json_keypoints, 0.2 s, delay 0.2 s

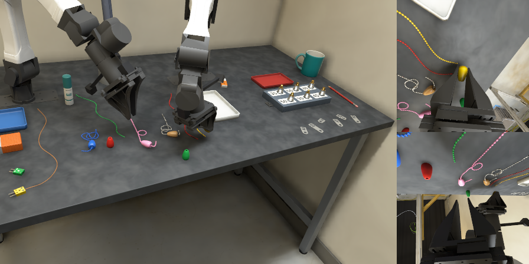R 364 -58 86, 56 43 -71, -61 79 1, 21. L 429 157 43, 8 22 -97, 94 31 15, 19. Camera 1101 -306 582, -69 44 -57, 46 88 12
{"right": {"points": [297.1, -110.0, 171.0, 376.3, -74.2, 85.8, 351.5, -41.7, 86.1]}, "left": {"points": [419.9, 130.0, 159.3, 447.5, 162.8, 45.5, 410.8, 150.8, 39.8]}}

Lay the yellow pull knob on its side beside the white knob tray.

{"right": {"points": [297.0, -110.1, 170.9, 376.2, -74.3, 85.7, 351.3, -41.8, 86.0]}, "left": {"points": [420.9, 142.2, 134.3, 438.7, 205.9, 32.4, 401.3, 205.3, 32.3]}}
